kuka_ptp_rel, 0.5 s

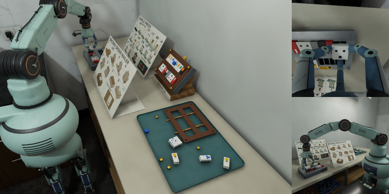R joints 27 62 51 2 63 -7, 599 -312 87, 0 0 -100, 93 -37 0, 44, tips 0 -32 146, 28 15 146, -24 13 146. Torso joints 317. Base. Camera -878 -252 792, 73 -24 -64, -32 -95 0

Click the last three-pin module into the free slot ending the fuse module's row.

PTP_REL {A1 -0.14, A2 1.71, A3 -0.79, A4 -0.24, A5 -0.67, A6 -0.27}
GRIP(29.4)
